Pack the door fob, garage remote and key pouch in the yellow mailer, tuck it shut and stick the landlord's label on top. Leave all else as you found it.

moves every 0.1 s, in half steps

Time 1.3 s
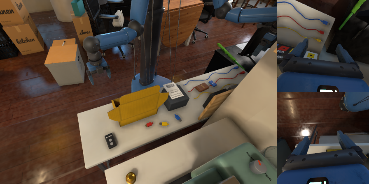C551 R446649394500600500585500553094e496599455 L693628440500600500585500553094e637586493

hold
B500498499
B500492498
B500483496
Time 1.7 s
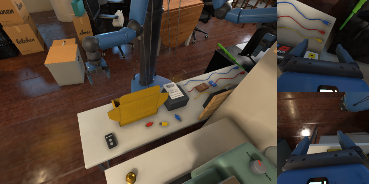C551 R445648393500600500585500553094e495599454 L693628439500600500585500553094e636586492

B500475493
B500468490
B500461489
B500456488
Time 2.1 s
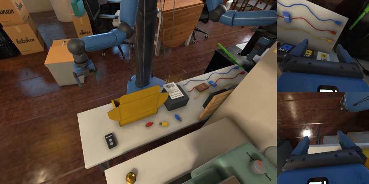C551 R426649388500600500586500550094e481599448 L676628425500600500586500550094e623586483

B500452486
B499449485
B499446484
L498498500 B499445484
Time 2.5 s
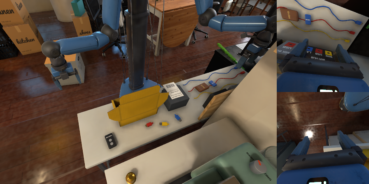C551 R401648382500600500589500546094e459599440 L651628407500600500589500546094e602586467

B500444484
B500445484
B500447485
B500451486
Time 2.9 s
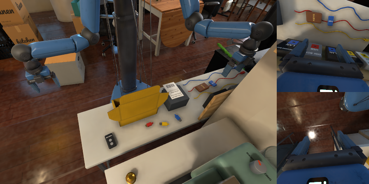C551 R376649376500600500591500542094e434599431 L628627391500600500591500542094e578586451

B500456487
B499461488
B499468491
B500475493
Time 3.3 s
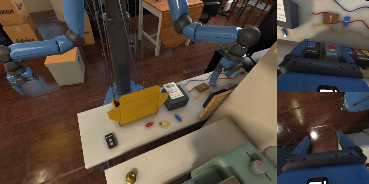C551 R354649373500600500592500539094e416599426 L606627378500600500592500539094e561586441

B501482495
B500489497
hold
hold
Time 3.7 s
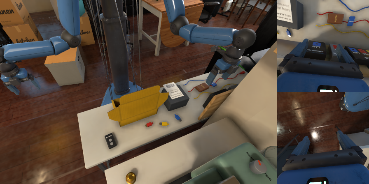C551 R350649372500600500592500538094e410599424 L602627375500600500592500538094e555586438

hold
hold
hold
hold
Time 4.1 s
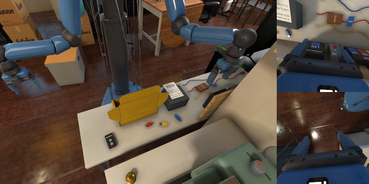C551 R350649373500600500592500538094e411599424 L603628376500600500592500538094e556586438

L513516520500498500460
L532536546500494500460
L545550568500492500460
L553558579500492500500
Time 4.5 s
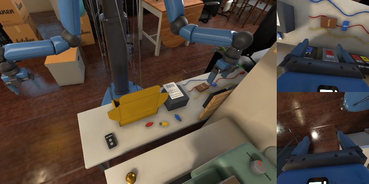C551 R350649372500600500592500538094e410599424 L610636387500600500591500542086e556589443

L554564583500490500500
L554564583500490500474
L553562579500490498500
L550558573500490498500
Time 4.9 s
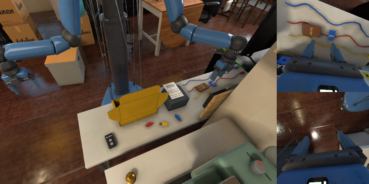C551 R350649372500600500592500538094e410599424 L622650405500600500587500549052e558591453

L540546560502492500500
L527530542
L514514522500498498500
hold
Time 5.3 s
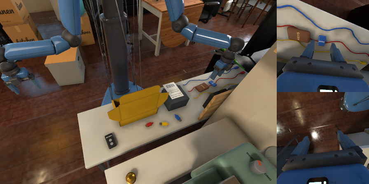C551 R350649373500600500592500538094e410599424 L627656413500600500586500552052e560592456

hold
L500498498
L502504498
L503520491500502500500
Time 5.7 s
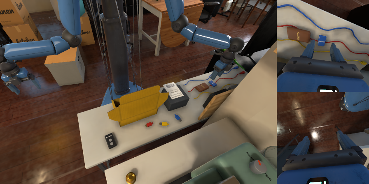C551 R350649372500600500592500538094e410599424 L627657412500600500586500552052e560591456

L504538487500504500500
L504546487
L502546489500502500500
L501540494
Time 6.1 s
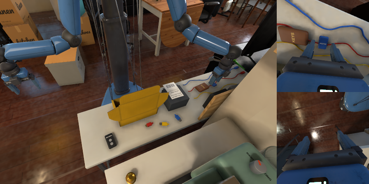C551 R350649372500600500592500538094e410599424 L628667409500600500587500550052e563589453

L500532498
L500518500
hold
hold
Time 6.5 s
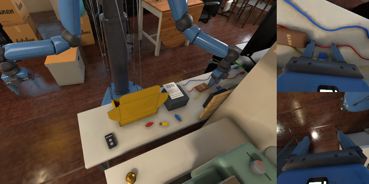C551 R350649373500600500592500538094e410599424 L628671409500600500587500550052e565588452

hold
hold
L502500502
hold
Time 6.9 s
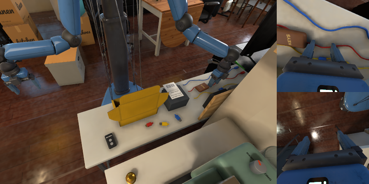C551 R350649372500600500592500538094e410599424 L628671409500600500587500550052e565588452

hold
hold
L500466500
L500436500
L498432500
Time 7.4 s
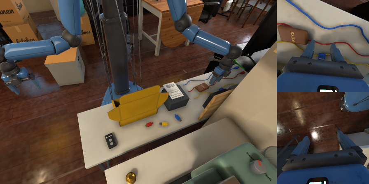C551 R350649372500600500592500538094e410599424 L628666409500600500587500550052e563590453

L498444500
L500468500
hold
hold
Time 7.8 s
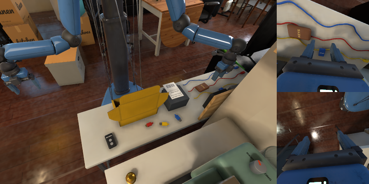C551 R350649373500600500592500538094e410599424 L628656409500600500587500550052e562590454

hold
L522500472489502494500
L544498444478502487500
L547496442475500486500
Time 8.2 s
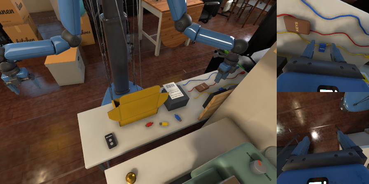C551 R350649373500600500592500538094e410599424 L633656403505600492587500549052e564589452

L541498451478500487500
L524498470
hold
hold
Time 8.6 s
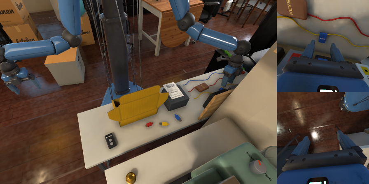C551 R350649372500600500592500538094e410599424 L639656396510598482587500549052e567587451

L498500502
hold
hold
L501520496
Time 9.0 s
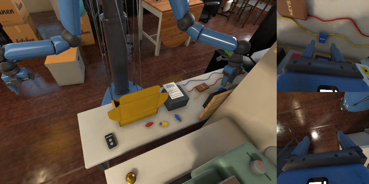C551 R350649372500600500592500538094e410599424 L638656396510598482587500549052e567587451

L505542493
L505548491
L505544491
L505540493
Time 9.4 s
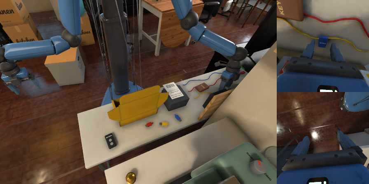C551 R350649372500600500592500538094e410599424 L639666395510598482587500549052e571583448

L503530495
L501514496
L500504498
hold
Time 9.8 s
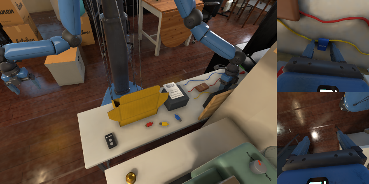C551 R350649372500600500592500538094e410599424 L640670394510598482587500549052e574580446

hold
L500500502500500500476
hold
hold
hold
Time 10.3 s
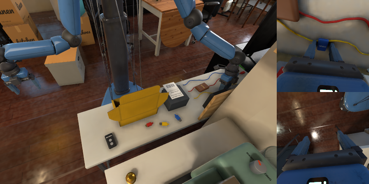C551 R350649372500600500592500538094e410599424 L640670394510598482587500549037e574580446

hold
hold
R504500497500500500488 L498494500
R526502484 L496468501500500500496
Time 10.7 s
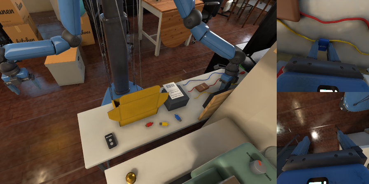C551 R351649372500600500593500538094e411599424 L640669394510598482587500549031e573581446

R553506465 L488442502
R577508449500498500500 L452442491500502500500
R592508439 L414454479
R597510434500498500500 L394466472500502500500
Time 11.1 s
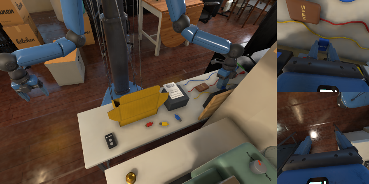C551 R369651360499600501592500539082e415600424 L627657391511598482588499548031e561590451

R597512434500498498500 L388476469
R599512434498498498500 L384480468500502502500
R601510435498498498500 L386480468
R601510435500498498500 L386478470498502500500
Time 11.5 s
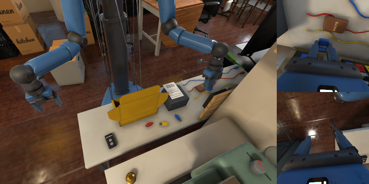C551 R391653346500600500591500540082e419600421 L602652384510598482588499547031e546596455

R601510435 L386478470498504500500
R601510435500498500500 L386480468
R601510437 L386484468500502502500
R603508437498498498500 L386488468
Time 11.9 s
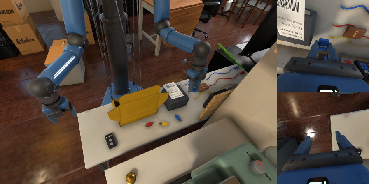C551 R414656332499600501591500542082e422598412 L576648377510598481589499546031e536599459

R606506441498496498500 L384490468500502502500
R607504445 L384494468
R607502449500496498500 L386496468500502502500
R610500450500496498500 L386500468500504502500
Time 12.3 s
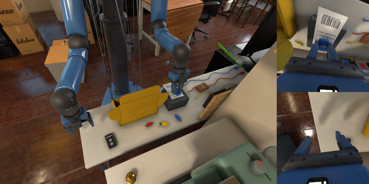C551 R438657320499600501590500544082e429594400 L551646370510598482590499544031e530599459

R610498452500496498500 L384504468
R609496456500496498500 L384506468
R603496459498496498500 L386506468498502500500
R582496469 L386506468
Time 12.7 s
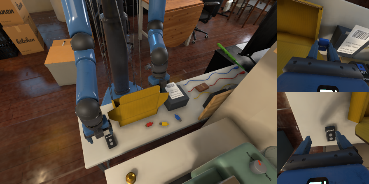C551 R459657311500600500588500547082e439585388 L529648364510598481590499543031e525598455

R555496479500498500500 L384506468500504502500
R529498489 L386504468
L394504470
L415502477500502500500
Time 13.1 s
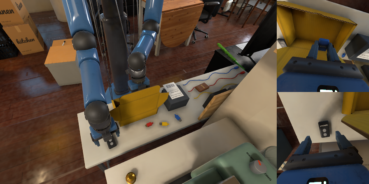C551 R467656308500600500588500547082e443581383 L501649356509598481591500541031e517595446

L441500485
L470500493
hold
hold
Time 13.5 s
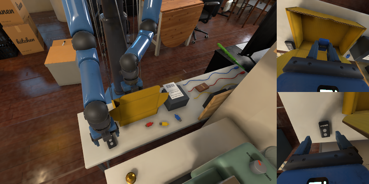C551 R466656308500600500588500547082e443581383 L496649355509598481591500541031e514593442

hold
hold
L498500500
R498510500 L498514500500502500500
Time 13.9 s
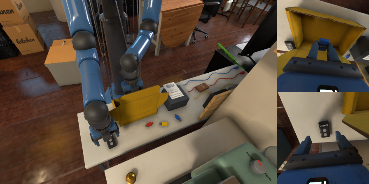C551 R466656308500600500588500547082e443581383 L496649355509598481591500541031e514593442

R494530501500502500500 L500542500500504500500
R492544501500504500500 L500564500498504500500
R492550499500504500500 L500572500
R496544501 L500562500500502500500
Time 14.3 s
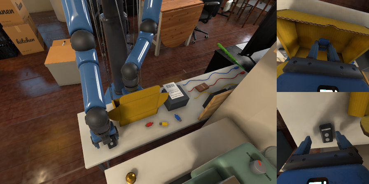C551 R465667308500600501589500545082e443579380 L496664355508598481592500539031e514593442

R498536500 L500544500
R500526500 L500526500
hold
hold
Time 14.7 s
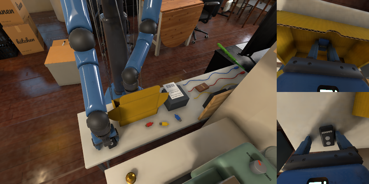C551 R465671308500600500589500545082e445575376 L496669355508598481592500538031e514592440

hold
hold
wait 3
R500498502
hold
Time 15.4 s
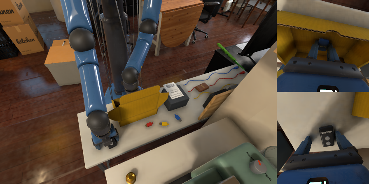C551 R465671308500600500589500545082e444575376 L496669355508598481592500538031e514592440

hold
hold
R500500500500500500460 L500500500500500500510
R500500500500500500460 L500500500500500500508
R500500500500500500460
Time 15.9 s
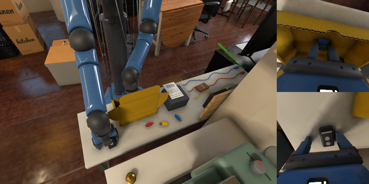C551 R465671308500600500589500545082e444575376 L496669355508598481592500538031e514592440

hold
hold
R500500500500500500465
hold
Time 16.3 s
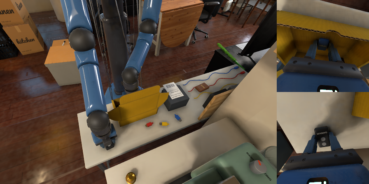C551 R465671308500600500589500545042e445575376 L496669355508598481592500538039e514592440

hold
hold
hold
R500482500 L500482500
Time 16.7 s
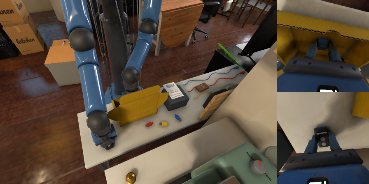C551 R465670308500600500589500545039e445575376 L496668355508598481592500538039e514592440

R498454500500500500496 L500450500
R485434506 L505422505500502500531
R458428517500502500500 L516406510500506500500
R438432530 L535412515502512500500
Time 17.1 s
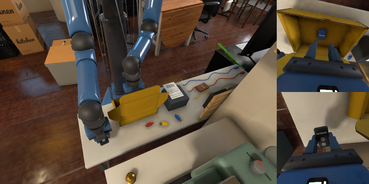C551 R459656310500600500590500545039e440584385 L498651356507598480594500535043e515594444

R427444548500502500500 L570442531506526499500
R428460570500504500500 L600472545508538497500
R448476591502506500500 L615488549508542497500
R483490600502504502500 L617492550506544497500
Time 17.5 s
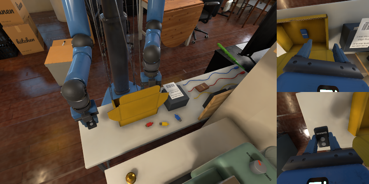C551 R446649327501600500591500542039e432595403 L520644365504599484600497507070e523598452

R536498585500504502500 L616494553506544497500
R580502568 L618496552508544497500
R602502553502502500500 L617500548508544497500
R607504546502504500500 L617506548508542497500
